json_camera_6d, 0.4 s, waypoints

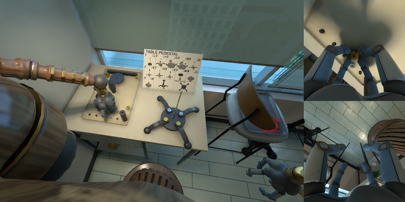R 559 394 660, 0 55 84, -95 -26 17, 80, tips 0 -50 179, 50 0 179, 0 50 179, -50 0 179. L -321 74 927, -13 64 76, 3 -76 65, 37, tips 0 28 178, 29 0 179, 0 -29 179, -29 0 179. Base. Camera 1702, 0 -55 -84
{"right": {"position": [0.559, 0.394, 0.660], "rotation": [-0.312, 0.795, -0.521, -0.950, -0.261, 0.171], "gripper": 0.080, "thumb": [0.000, -0.050, 0.179], "index": [0.050, 0.000, 0.179], "middle": [0.000, 0.050, 0.179], "ring": [-0.050, 0.000, 0.179]}, "left": {"position": [-0.321, 0.074, 0.927], "rotation": [-0.991, -0.107, -0.079, 0.031, -0.762, 0.647], "gripper": 0.037, "thumb": [0.000, 0.028, 0.178], "index": [0.029, 0.000, 0.179], "middle": [0.000, -0.029, 0.179], "ring": [-0.029, 0.000, 0.179]}, "base": [0.000, 0.000, 0.000]}

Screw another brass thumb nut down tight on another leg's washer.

{"right": {"position": [0.559, 0.394, 0.660], "rotation": [-0.312, 0.795, -0.521, -0.950, -0.260, 0.171], "gripper": 0.079, "thumb": [0.000, -0.050, 0.179], "index": [0.050, 0.000, 0.179], "middle": [0.000, 0.050, 0.179], "ring": [-0.050, 0.000, 0.179]}, "left": {"position": [-0.321, 0.075, 0.926], "rotation": [-0.991, -0.107, -0.078, 0.032, -0.764, 0.645], "gripper": 0.035, "thumb": [0.000, 0.026, 0.179], "index": [0.027, 0.000, 0.179], "middle": [0.000, -0.027, 0.179], "ring": [-0.027, 0.000, 0.179]}, "base": [0.000, 0.000, 0.000]}
